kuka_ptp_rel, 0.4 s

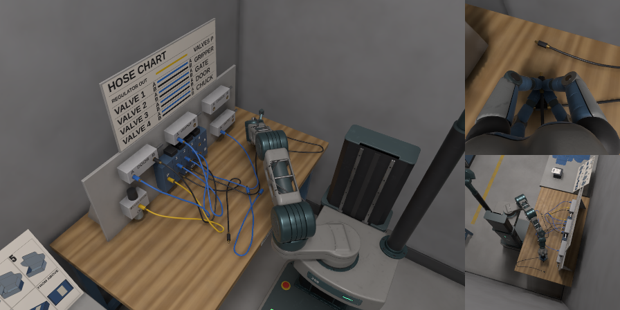R joints 56 78 60 64 18 15 150, -382 -537 45, -64 -23 -73, 25 84 -48, 7, tips 0 -13 152, 11 0 152, 0 13 153, -15 0 153. Torso joints 579. Base. Camera 788 41 1146, -62 -39 -69, -54 84 1

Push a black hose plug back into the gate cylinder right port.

PTP_REL {A1 -4.02, A2 2.96, A3 -0.87, A4 1.85, A5 2.20, A6 -6.21, A7 0.44}
GRIP(0.0)
